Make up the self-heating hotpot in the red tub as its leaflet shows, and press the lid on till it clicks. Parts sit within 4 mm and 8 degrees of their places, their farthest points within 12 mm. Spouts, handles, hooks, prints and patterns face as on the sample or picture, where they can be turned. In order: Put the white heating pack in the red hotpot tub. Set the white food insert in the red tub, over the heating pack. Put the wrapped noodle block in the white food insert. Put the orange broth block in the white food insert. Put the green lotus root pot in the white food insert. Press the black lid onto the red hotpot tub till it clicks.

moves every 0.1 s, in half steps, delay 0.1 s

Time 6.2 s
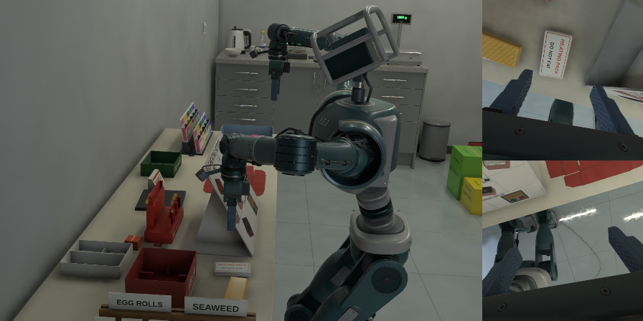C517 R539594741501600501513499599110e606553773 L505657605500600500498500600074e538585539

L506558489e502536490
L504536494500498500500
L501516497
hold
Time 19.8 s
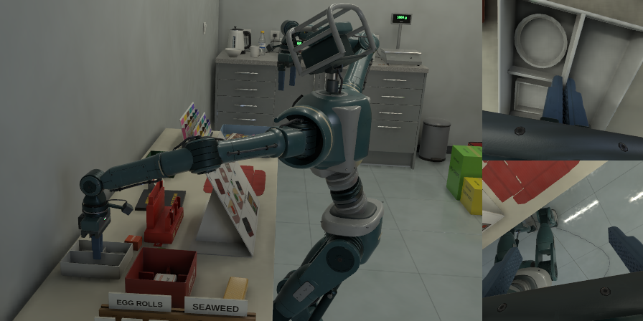C517 R553594787501600501541499591110e626553798 L414683605500600501493501400003e486606600

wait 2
L500482500
L500460500
L503440497500506500500
L507428493500514500500
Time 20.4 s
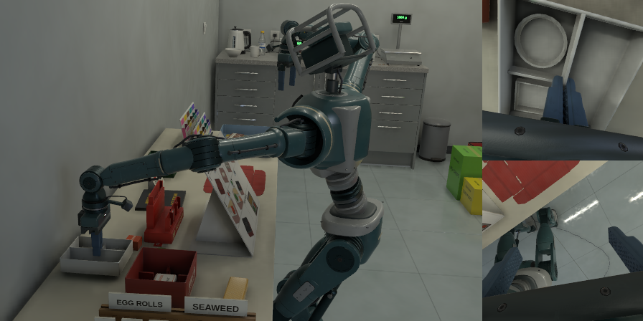C517 R553594787501600501541499591110e626553798 L414677605500600501492501400003e487602598

L519420483500534500500
L531420472500556500500
L536436468501562499500
L534460469501560499500
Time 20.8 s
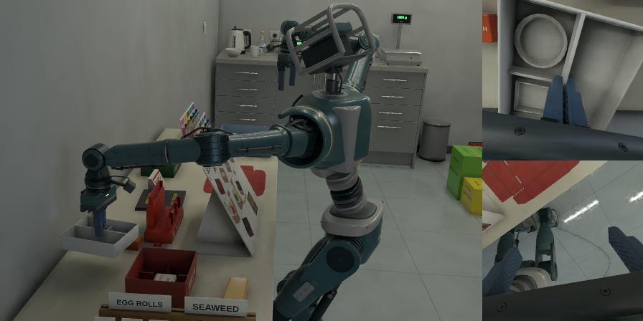C517 R553594787501600501541499591110e626553798 L418662601500600500467500406003e492598591

L534482469500562500500
L537494467500566500500
L539498465500570500500
L539500465500570500500
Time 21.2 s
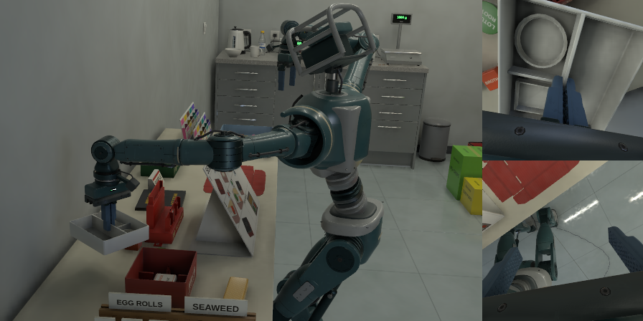C517 R553594787501600501541499591110e626553798 L426656594500600501427500431003e501598583

L539500465500570500500
L539500465501570499500
L534500469500562497500
L527500473500552500500
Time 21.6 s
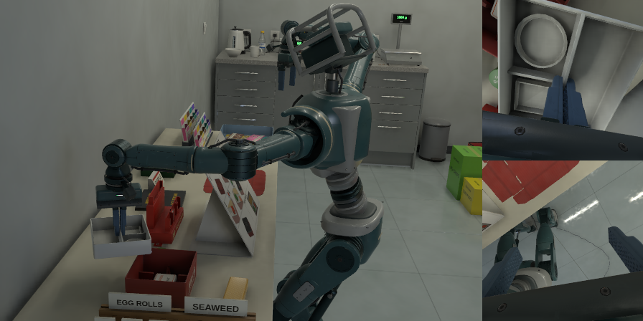C517 R553594787501600501541499591110e626553798 L434656586500600501403500477003e509601576

L519500483500536500500
L513500488500522500500
L506500495500512500500
hold
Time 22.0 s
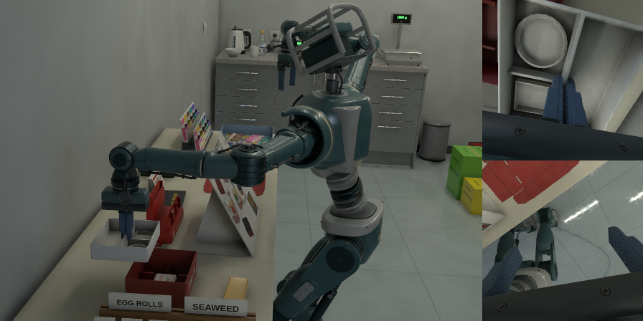C517 R553594787501600501541499591110e626553798 L439656582500600501400500506003e514603573

hold
L522500494
L543500488
L565504480
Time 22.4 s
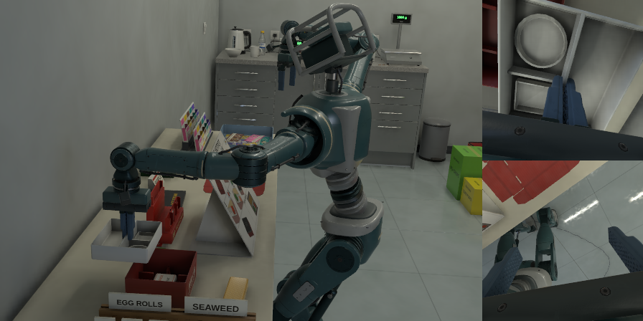C517 R553594787501600501541499591110e626553798 L441657581500600501400500508003e516603572

L578510476
L578518476
L568522480e566524484
L545526487e546520491
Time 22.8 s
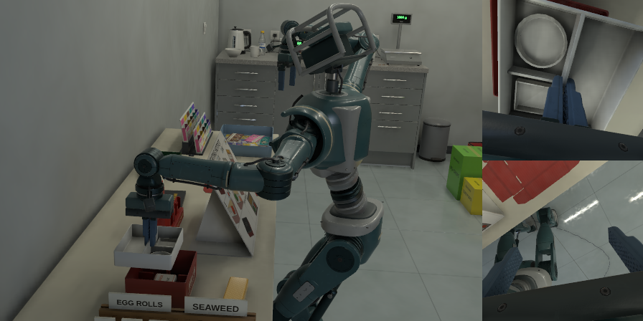C517 R553594787501600501541499591110e626553798 L456659577500600501400500508003e531609566

L522528494e521512497
L507526499
L500520500
L500510500
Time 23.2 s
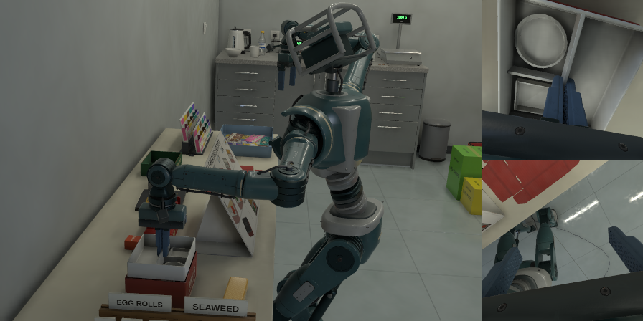C517 R553594787501600501541499591110e626553798 L463664575500600501400500508003e538612565

hold
hold
L500518500
L500536500
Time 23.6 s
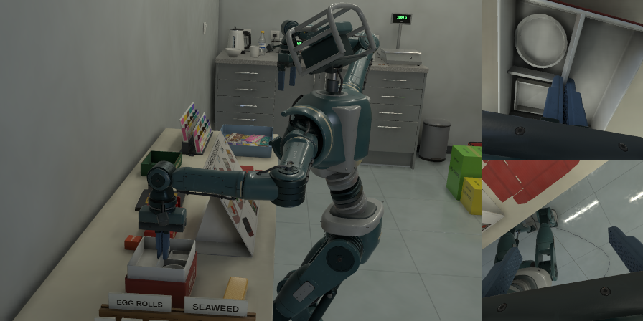C517 R553594787501600501541499591110e626553798 L463666575500600501400500508003e538611565

L500542500
L500538500
L500530500
L500520500
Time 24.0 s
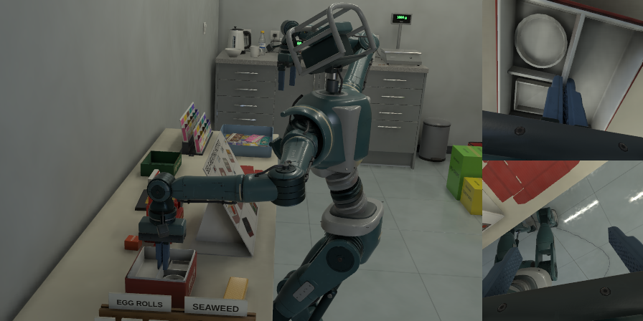C517 R553594787501600501541499591110e626553798 L463674575500600501400500508003e537611565

L500510500
hold
hold
L500504500500500500515
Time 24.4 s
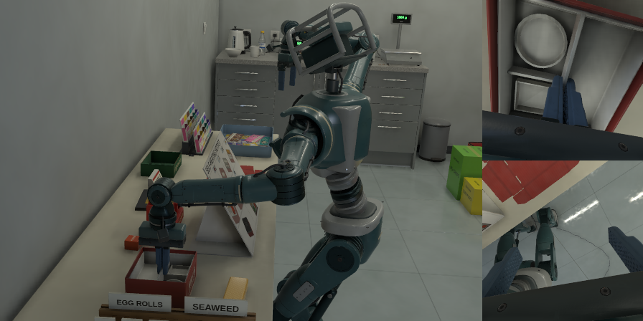C517 R553594787501600501541499591110e626553798 L463677575500600500400500508003e537611565

hold
hold
hold
hold
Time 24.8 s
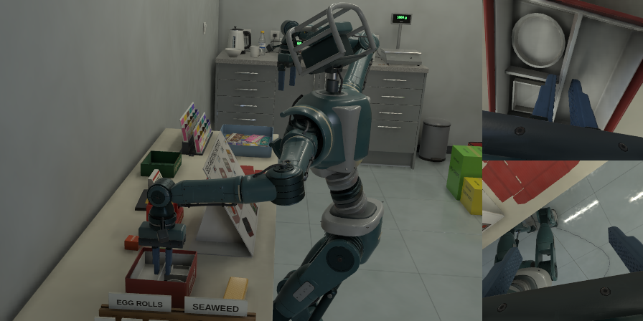C517 R553594787501600501541499591110e626553798 L462677575500600500400500508018e537611565

hold
L501482499
L501464499e507506499
L503448500e507506499
L507442502e510506499
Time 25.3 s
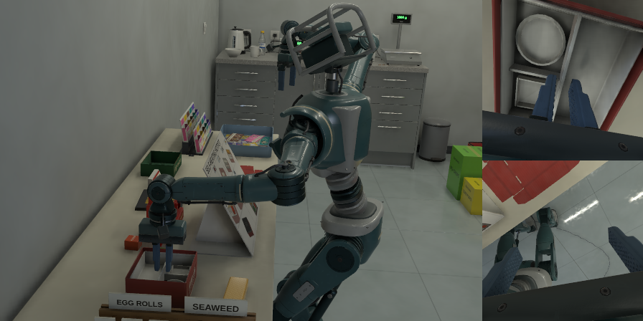C517 R553594787501600501541499591110e626553798 L463673574500600500400500508018e537611565

L524448503500502500500
L542460502500502500540
L569476505500502500540
L589492507501502499540e582524499
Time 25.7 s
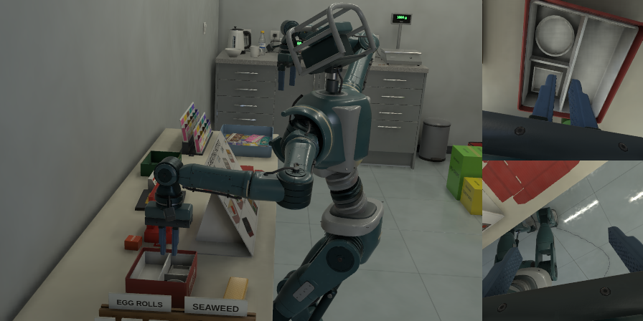C517 R553594787501600501541499591110e626553798 L468662575500600500400500509018e543613565

L600504507501504499539e596528506
L602512506e600508510
L602520506499504499500e604488515
L597524507e598492523
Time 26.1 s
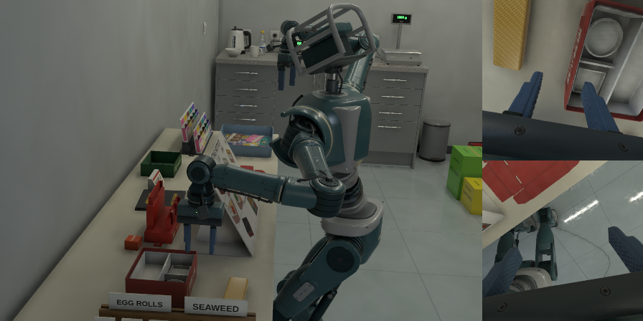C517 R553594787501600501541499591110e626553798 L489662576500600501401500511054e563617565

L585526508501502499500e586502528
L568528507501502499500e571494525
L547522504e547482517
L528512502500502500500e528478510
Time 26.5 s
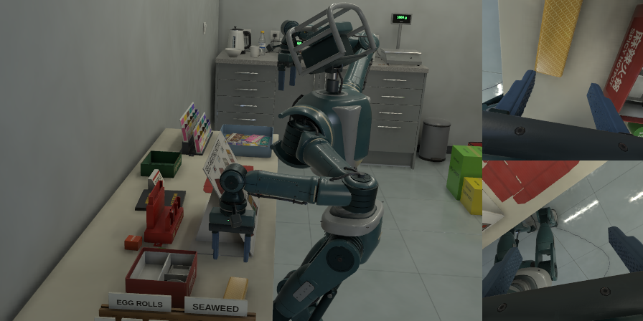C517 R553594787501600501541499591110e626553798 L507668578500600500401500513066e582615571

L514506501e515486505
Le504496502
hold
hold
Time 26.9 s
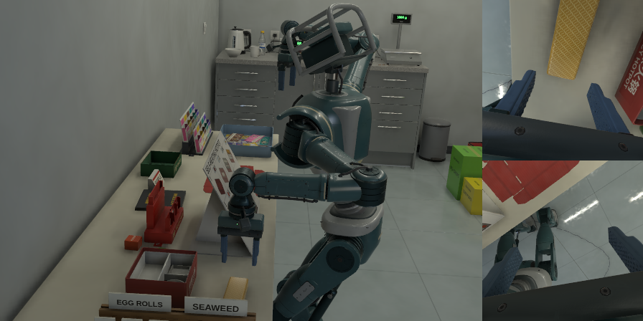C517 R553594787501600501541499591110e626553798 L511670578500600500401500514066e587612572

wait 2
L499518499e496482496
L499538499e491468492
L499550499e486464491
L499552499e479462489
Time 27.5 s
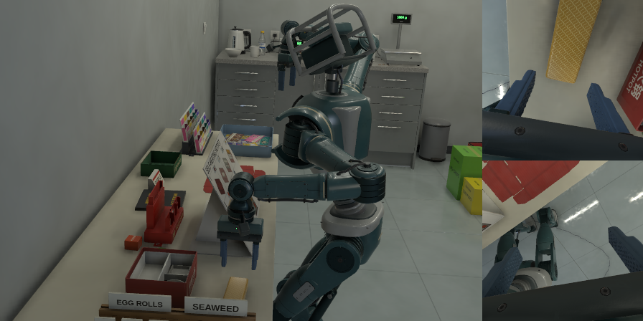C517 R553594787501600501541499591110e626553798 L511674578500600500401500514066e586609571

L501542499e481470490
L500528500500500500496e486484494
L500514500e490484495
L500506500e492482497
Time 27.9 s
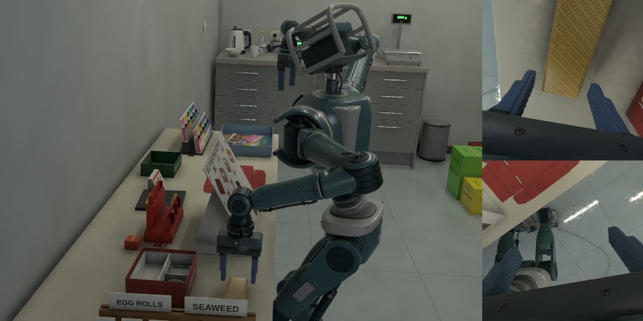C517 R553594787501600501541499591110e626553798 L511683577500600500401500514063e582603569

hold
hold
hold
L500500500500500500482
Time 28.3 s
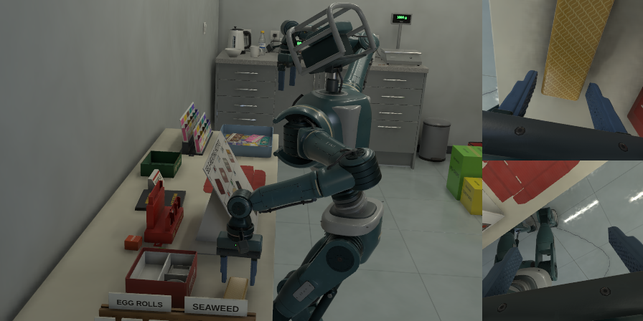C517 R553594787501600501541499591110e626553798 L511684577500600500401500514062e580601569

hold
hold
hold
hold
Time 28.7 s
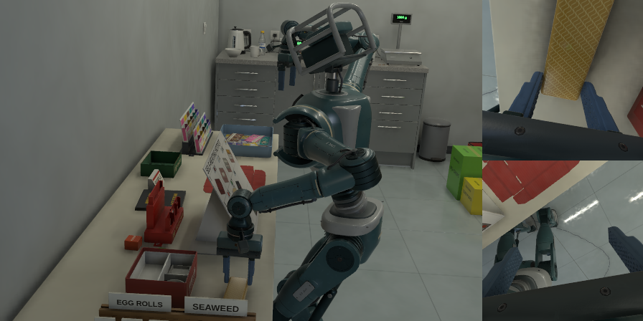C517 R553594787501600501541499591110e626553798 L511684577500600500401500514049e580601569

hold
L500500500500500500493
L500500500500500500504
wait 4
L500482500
L500462500
L494444500
L486436502e501490501
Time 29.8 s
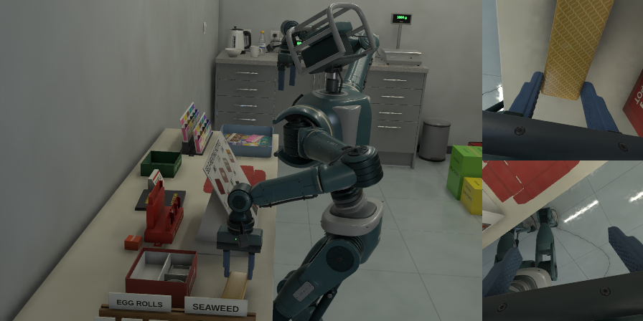C517 R553594787501600501541499591110e626553798 L511678577500600500401500514049e581599569

L464432508e482498492
L443432511500498500500
L427440511500496500500
L420452512
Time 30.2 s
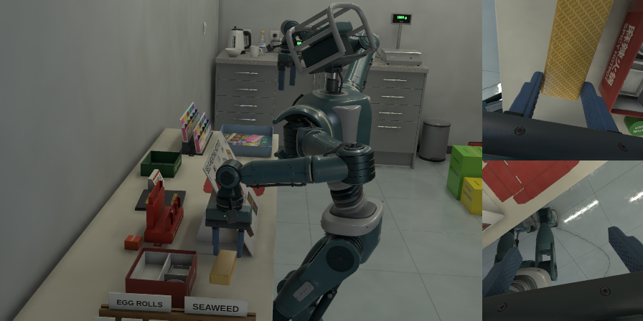C517 R553594787501600501541499591110e626552798 L501663579500600500401500513049e577597568

L410470516500498500500e408506480
L404490519500496500500e399514486
L398500518e394514492
L398502518499498501500e397510501
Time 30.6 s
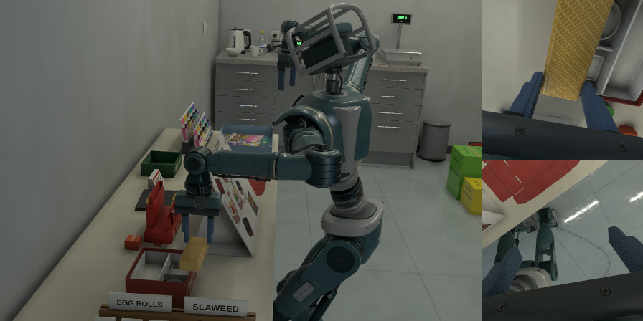C517 R553594787501600501541499591110e626553798 L482658583501600501401501510049e557598564

L407502516499496501500e409512506
L423502513
L447500510
L468500507
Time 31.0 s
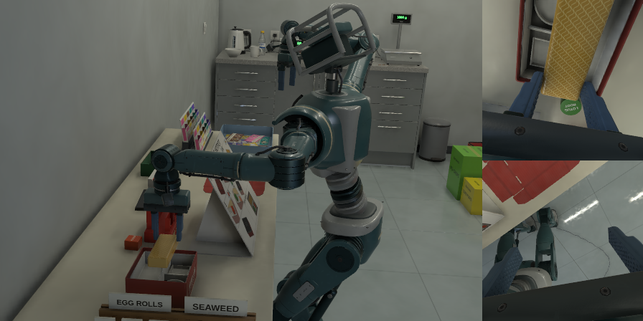C517 R553594787501600501541499591110e626553798 L463658587501600501400501508049e536601565

L486500502
L494500500
hold
hold
hold
